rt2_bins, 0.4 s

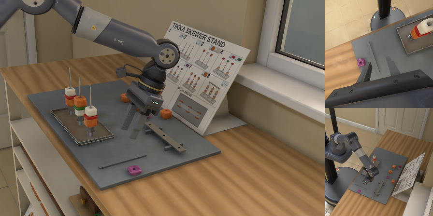R 509 -262 92, -41 5 -91, 8 100 2, 44. Base. Camera 56 -1072 585, 51 75 -42, 84 -54 6

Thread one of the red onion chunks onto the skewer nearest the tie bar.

0 112 75 116 128 128 123 153 128 128 128
